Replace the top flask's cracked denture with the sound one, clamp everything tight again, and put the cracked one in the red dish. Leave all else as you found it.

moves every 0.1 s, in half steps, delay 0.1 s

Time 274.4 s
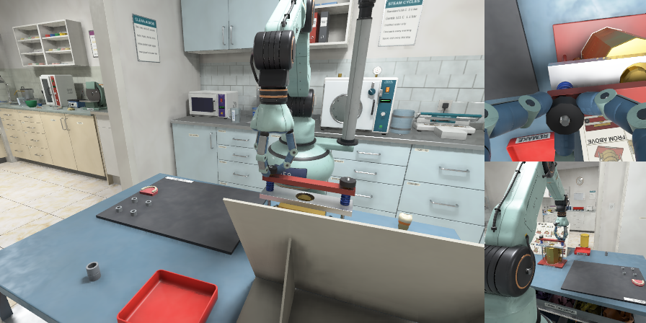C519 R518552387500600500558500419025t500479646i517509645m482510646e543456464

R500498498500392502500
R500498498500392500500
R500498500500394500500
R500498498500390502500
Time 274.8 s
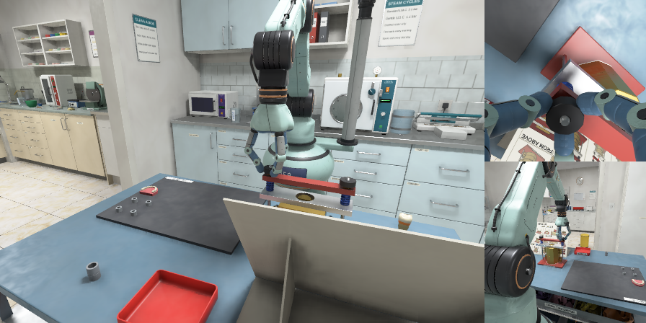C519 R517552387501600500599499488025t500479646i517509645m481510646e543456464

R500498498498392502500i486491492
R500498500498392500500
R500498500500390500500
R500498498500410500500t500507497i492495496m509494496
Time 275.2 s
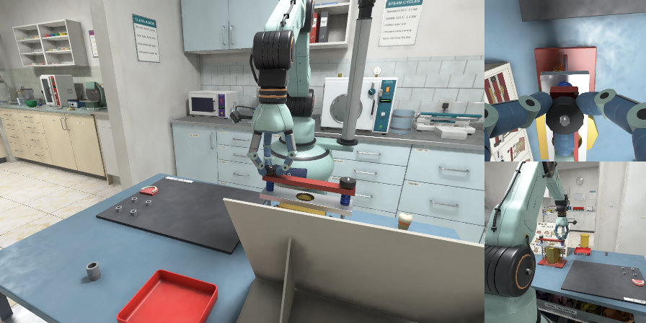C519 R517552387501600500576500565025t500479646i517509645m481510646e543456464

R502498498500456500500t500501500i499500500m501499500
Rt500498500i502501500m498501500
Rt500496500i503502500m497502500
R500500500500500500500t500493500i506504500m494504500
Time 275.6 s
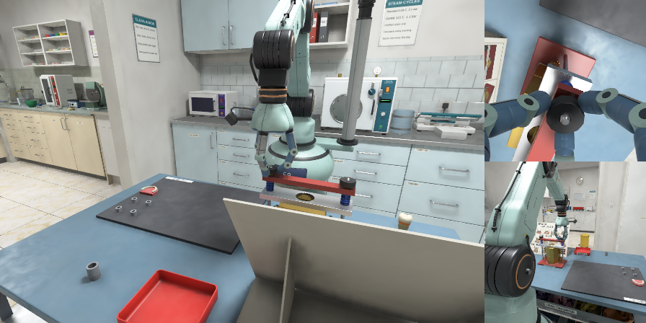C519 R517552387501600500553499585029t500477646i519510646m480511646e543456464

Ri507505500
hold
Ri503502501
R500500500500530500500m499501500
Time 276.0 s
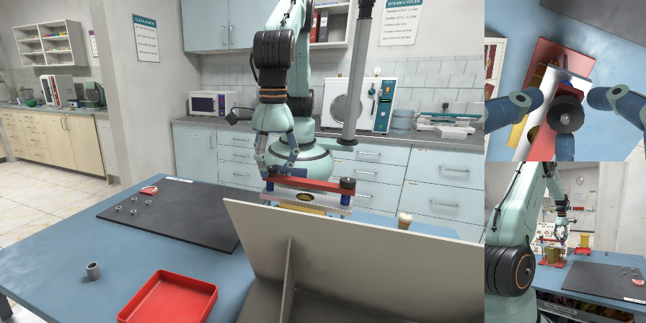C519 R517552387501600500553499585043t500471647i526515646m475514647e543456464

R500500500500574500500
R500500500500600500500
R500500500500608500500
R500500500500606500500
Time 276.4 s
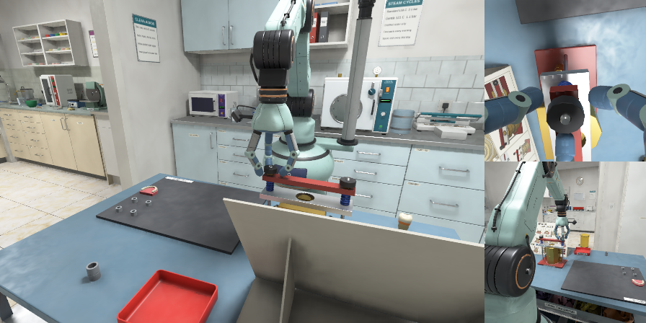C519 R517552387500600500591500542044t500470647i527515647m474515647e543456464

R500500500500608500500
R500500500500608498500
R500500500500610498500
R500500500500608500500
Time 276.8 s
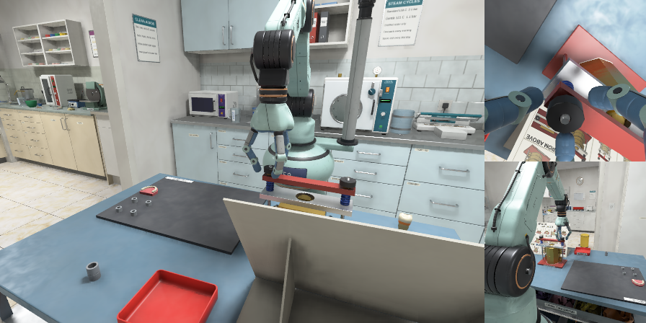C519 R517552387500600500588500452044t500470647i527515647m474515647e543456464

R500500500500606500500
R500500500500608500500
R500500500500608498500
R500500500500608498500
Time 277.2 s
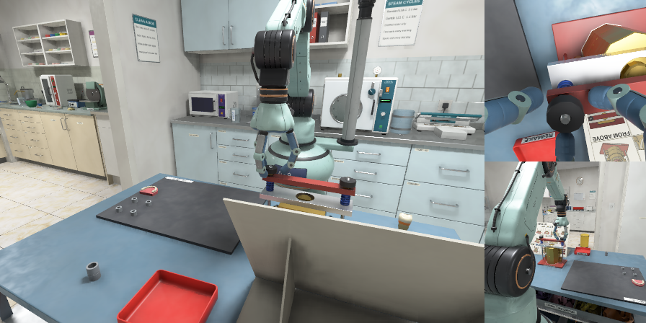C519 R517552387500600500534500406044t500470647i527515647m474515647e543456464

R500500500500606500500
R500500500500608500500
R500500500500610500500
R500500500500608498500
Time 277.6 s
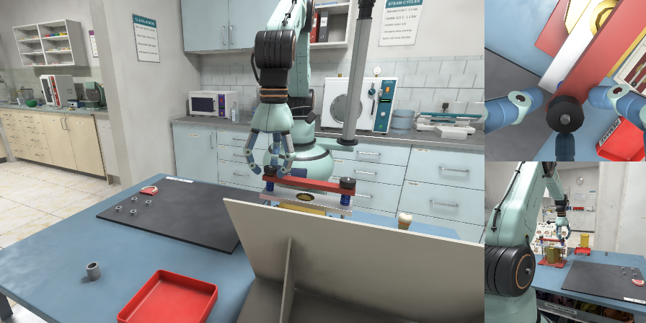C519 R517552387500600500454500411044t500470647i527515647m474515647e543456464

R500500500498608498500
R500500500500608500500
R500500500500606500500
R500500500500608500500
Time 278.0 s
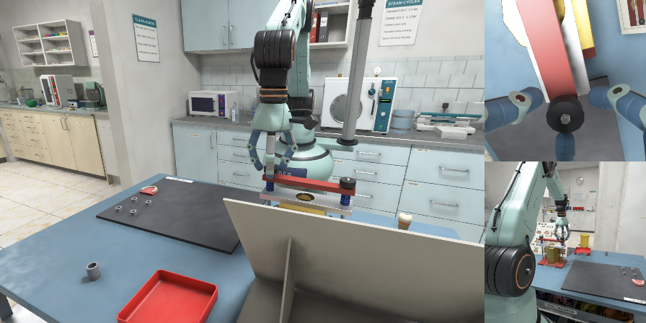C519 R517552387500600500403500474044t500470647i527515647m474515647e543456464

R500500500500608500500
R500500500500610500500
R500500500500608500500
R500500500500606500500
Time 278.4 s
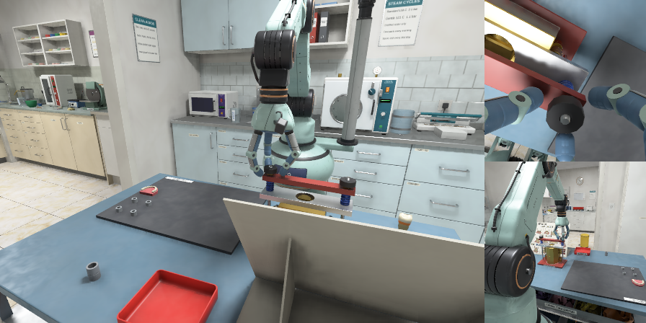C519 R517552387500600501415499553044t500470647i527515647m474515647e543456464

R500500500498610500500t500501500i499499500m501500500
R500500500498606500500t500510500i490494500m509495500
R500500500500608498500t500504499i495497498m505497498
R500500500500578498500t500504500i495498500m504498500
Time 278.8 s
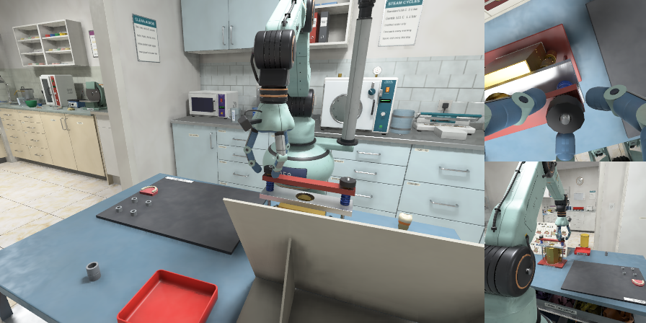C519 R517552387500600500493500600032t500477646i521512647m479512646e543456464

R500500500500534500500t500504500i496498500m504498500
Rt500504501i497498501m502499501
Rt500504500i496498500m503498500
R500500500500472500500t500503498i494497497m505497498
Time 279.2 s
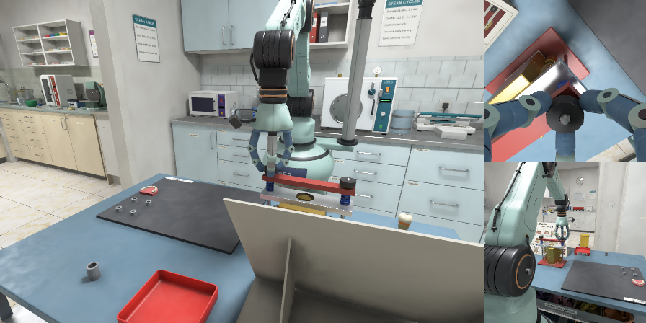C519 R517552387500600500508500600028t500478647i520511647m481511647e543456464

R500502500500426500500t500508496i488494494m510494495
R500502500500400500500t500511495i486491492m514493493
R500500500500392502500t500512495i485490492m515492492
R502500500500392502500t500513494i485490491m516492491
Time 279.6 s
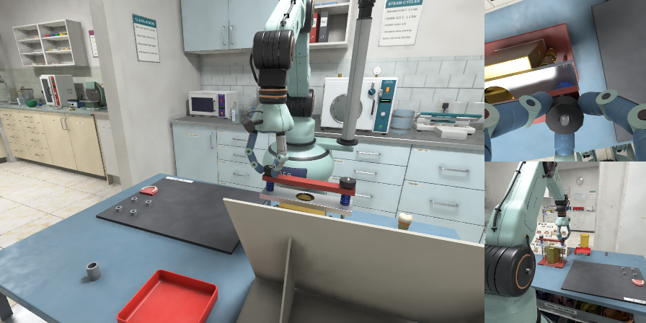C519 R517552387500600500453500588025t500479646i518511646m482510646e543456464

R502498500500390500500
R500498500500392500500i484490491
R500498502500392500500
R500498502500392502500
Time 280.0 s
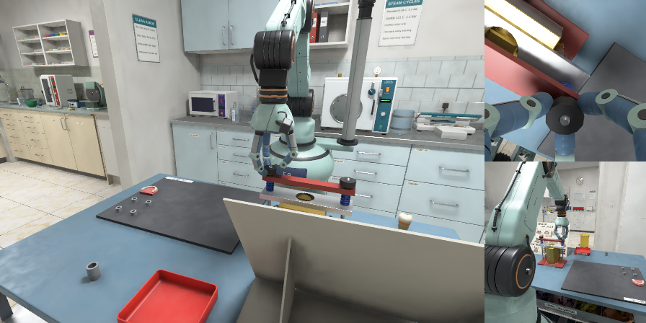C519 R517552387500600500403500525025t500480646i518510646m482510646e543456464

R500498502500392502500
R500498502500390500500
R500498502500392500500
R500498500500392500500
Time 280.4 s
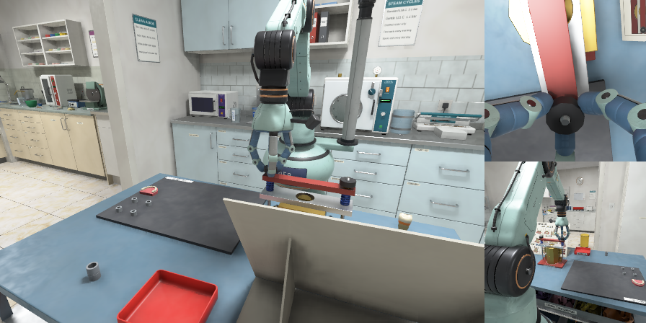C519 R518552387500600500416500446025t500480646i518510646m482510646e543456464

R500498500500392502500
R498498502500392502500
R498498500500390502500
R498498500500390500500
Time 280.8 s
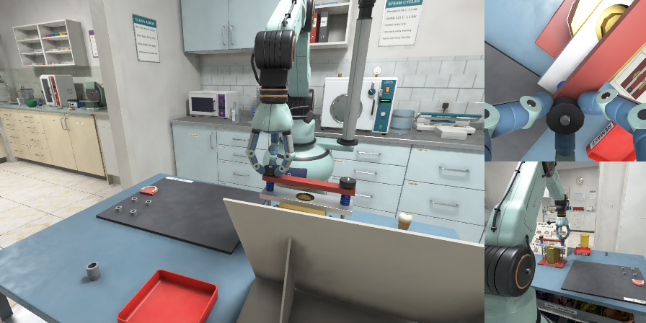C519 R518552387500600500483500401025t500480646i518510646m482510646e543456464

R498498500500392500500
R498498500500392502500
R500498500500390502500
R500498500500390502500
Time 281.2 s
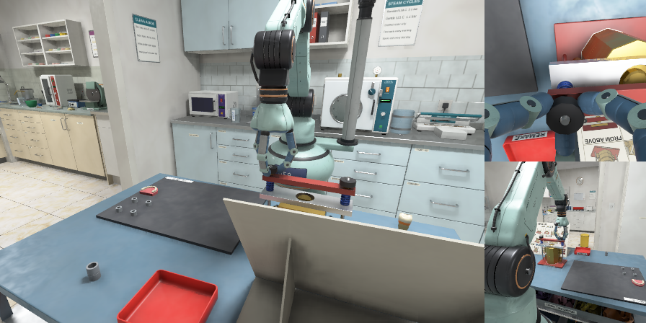C519 R518552387500600500561500421025t500480646i518510646m482510646e543456464

R498498500500392500500
R500498500500392500500
R500498498500394502500
R500498498500392502500
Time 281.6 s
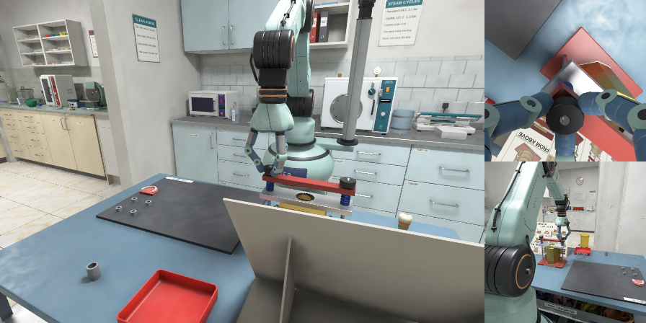C519 R517552387500600500600500491025t500480646i518510646m482510646e543456464

R500498500500390500500
R500498500500390500500
R500498500500392500500t500511495i486491492m516493492
R500498500500420500500t500505498i493495497m508496497
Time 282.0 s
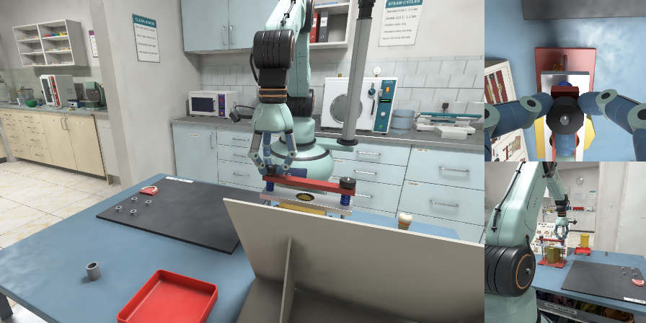C519 R517552387500600500574500567025t500480646i518510646m482510646e543456464

R500498500500462500500t500499500i500500501m499500500
Rt500498500i502501500m498501500
Rt500496500i503502500m496502500
Rt500493500i507504499m494504500
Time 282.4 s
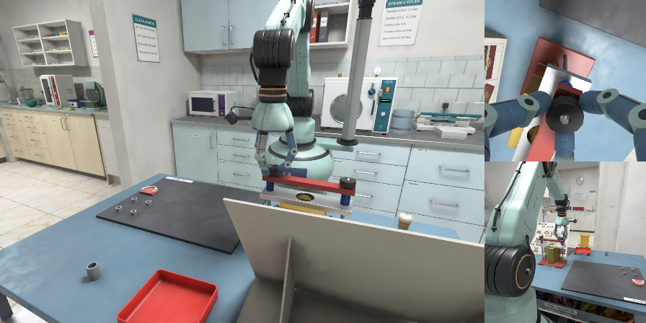C519 R517551387500600500553499585029t500477646i519512647m480511646e543456464

Rt500493500
Ri505502500
R500500500500504500500
R500500500500538500500
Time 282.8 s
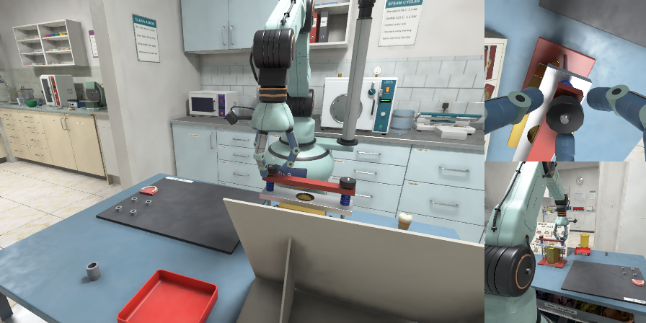C519 R517551387500600500554499584043t500470646i525515646m474514646e543456464

R500500500500580500500
R500500500500600500500
R500500500500602500500
R500500500500602500500
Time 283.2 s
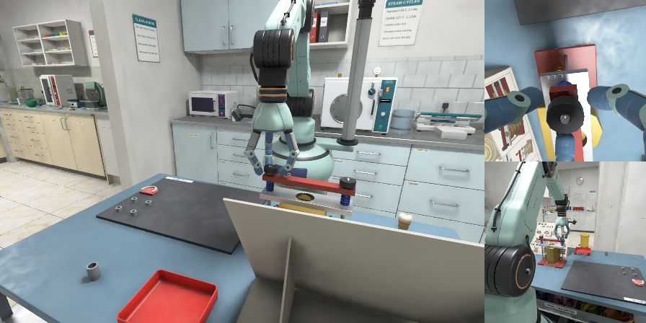C519 R517551387500600500592500540043t500470646i526515646m474515646e543456464

R500500500500602500500
R500500500500602500500
R500500500500602498500
R500502500500602498500
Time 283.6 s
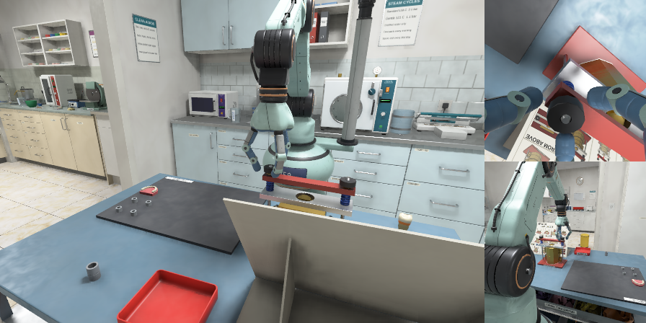C519 R517551387500600500593500463043t500470646i526515646m474515646e543456464

R500502500500600500500
R500500500500602500500
R500498500500602500500
R500500500500602500500
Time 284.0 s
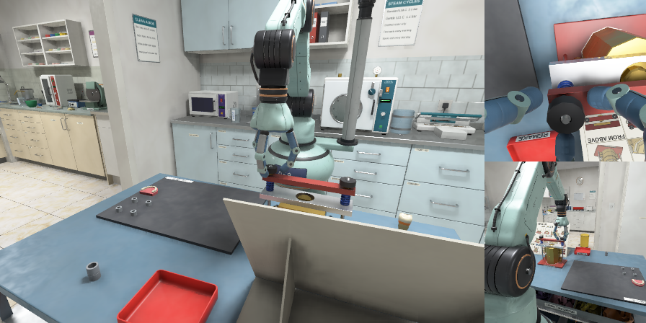C519 R517551387500600500531500405043t500470646i526515646m474515646e543456464

R500500500500600500500
R500500500500600498500
R500500500498602498500
R500500500500604500500
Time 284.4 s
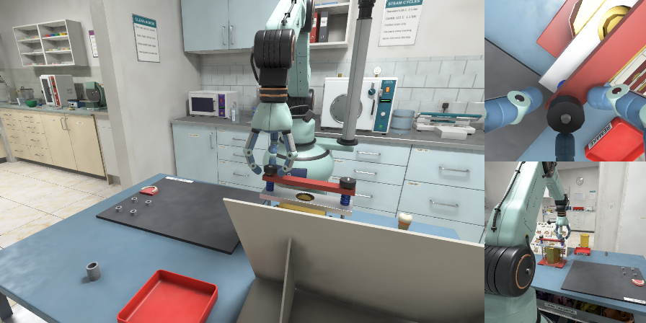C519 R517551387500600500456500410043t500470646i526515646m474515646e543456464

R500500500500602500500
R500500500500600500500
R500500500500602500500
R500500500500602500500
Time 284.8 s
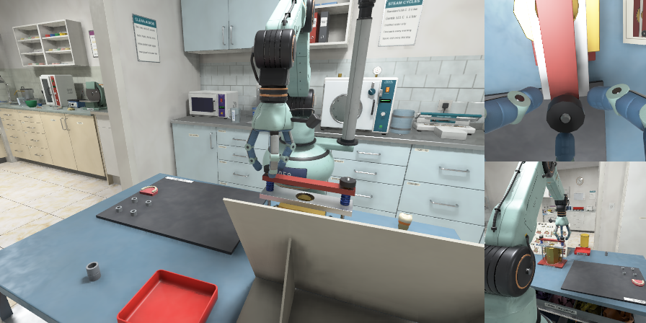C519 R517551387500600500409500458043t500470646i526515646m474515646e543456464

R500500500500602500500
R500500500498600500500
R500500500498600500500
R500500500500602498500
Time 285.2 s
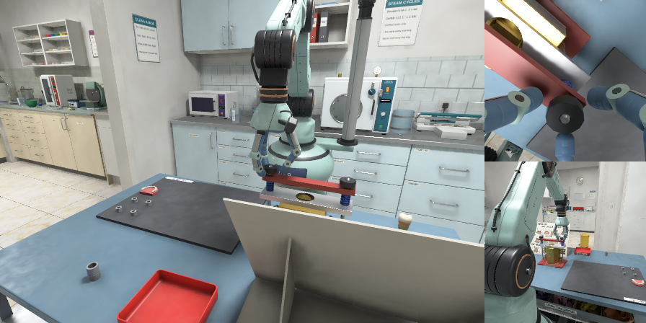C519 R517551387499600500406499534043t500470646i526515646m474515646e543456464

R500500500500604498500t500504500i496498500m504498500
R500500500500602500500i497499500m502499500
R500500500500596500500t500504499i493497498m506496498
R500500500500562500500t500504500i496498500m504498500
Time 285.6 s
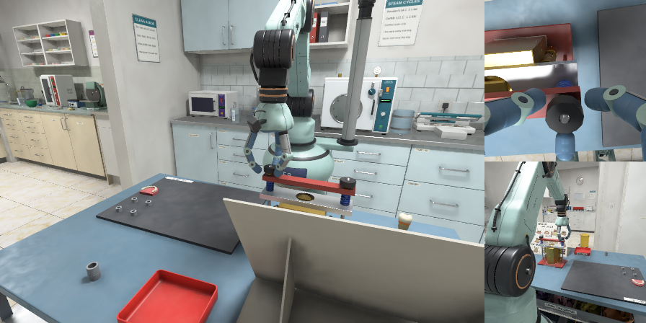C519 R517551387500600500456500590038t500473646i523513646m476514646e543456464

R500500498
R502500498500504500500t500503501i498499501m502499501
R500500500500496500500t500503501i497498501m503498501
R500500500500460500500t500504500i499499500m504498500
